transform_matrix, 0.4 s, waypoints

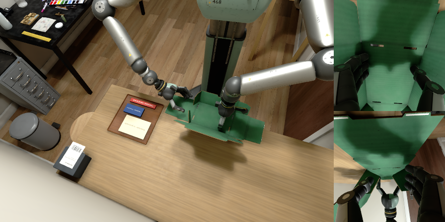R 400 -131 872, 5 76 -65, -100 6 0, 72, tips 0 -46 145, 23 44 147, 0 44 146, -23 43 147. L 425 79 840, 0 0 -100, 100 -10 0, 96, tips 0 58 145, 23 -55 147, 0 -55 147, -23 -57 146. Base. Camera 915 12 1774, -43 -22 -88, -29 95 -9
right matrix: -0.036 -0.998 0.046 0.400 -0.649 0.059 0.758 -0.131 -0.760 -0.002 -0.650 0.872; gripper: 0.072; thumb: 0.000 -0.046 0.145; index: 0.023 0.044 0.147; middle: 0.000 0.044 0.146; ring: -0.023 0.043 0.147
left matrix: 0.099 0.995 -0.002 0.425 0.995 -0.099 0.005 0.079 0.004 -0.002 -1.000 0.840; gripper: 0.096; thumb: 0.000 0.058 0.145; index: 0.023 -0.055 0.147; middle: 0.000 -0.055 0.147; ring: -0.023 -0.057 0.146
base: 0.000 0.000 0.000

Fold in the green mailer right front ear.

right matrix: -0.037 -0.998 0.043 0.401 -0.650 0.057 0.757 -0.134 -0.759 0.000 -0.651 0.872; index: 0.023 0.043 0.147; ring: -0.023 0.044 0.147
left matrix: 0.097 0.995 0.004 0.423 0.995 -0.097 -0.007 0.079 -0.006 0.005 -1.000 0.828; gripper: 0.100; thumb: 0.000 0.061 0.145; index: 0.023 -0.059 0.147; middle: 0.000 -0.057 0.147; ring: -0.023 -0.055 0.147
